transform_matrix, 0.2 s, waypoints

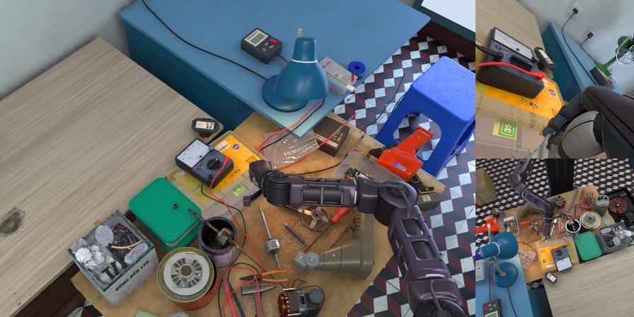R 605 -316 131, 15 -10 -98, 83 -53 17, 0, tips 11 38 103, 17 45 106, 3 46 104, -10 40 102, -24 42 92. Camera 246 240 1244, 33 -44 -84, -76 -65 4
matrix: 0.542 0.827 0.145 0.605 0.840 -0.534 -0.096 -0.316 -0.001 0.174 -0.985 0.131; gripper: 0.000; thumb: 0.011 0.038 0.103; index: 0.017 0.045 0.106; middle: 0.003 0.046 0.104; ring: -0.010 0.040 0.102; little: -0.024 0.042 0.092

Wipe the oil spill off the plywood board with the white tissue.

matrix: 0.544 0.826 0.146 0.605 0.839 -0.535 -0.099 -0.317 -0.003 0.176 -0.984 0.137; gripper: 0.001; thumb: 0.014 0.046 0.098; index: 0.017 0.036 0.102; middle: 0.003 0.044 0.103; little: -0.023 0.042 0.092
